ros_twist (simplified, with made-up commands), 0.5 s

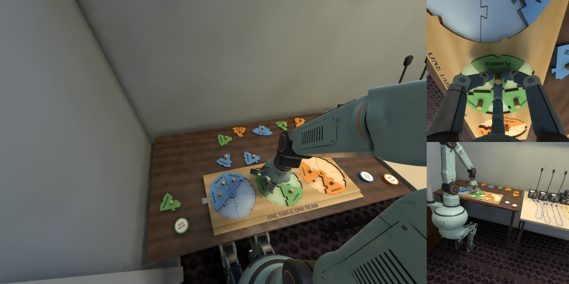R 260 -84 816, 2 -1 -100, 82 -57 2, 16, tips 0 -16 146, 14 8 147, -14 8 146. Base. Head -13 50. Camera 65 193 1367, 63 -14 -76, -22 -98 0

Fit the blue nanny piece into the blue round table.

twist: {linear: {x: 0.001, y: 0.001, z: 0.043}, angular: {x: 0.00, y: 0.00, z: 0.00}}
gripper: {position: 0.038}
thumb: {thumb_x: 0.000, thumb_y: -0.023, thumb_z: 0.002}
index: {index_x: 0.018, index_y: 0.011, index_z: 0.000}
middle: {middle_x: -0.020, middle_y: 0.010, middle_z: 0.000}
cmd_vel: {linear: {x: 0.000, y: 0.000}, angular: {z: 0.000}}
head: {pan: 0.00, tilt: 0.00}
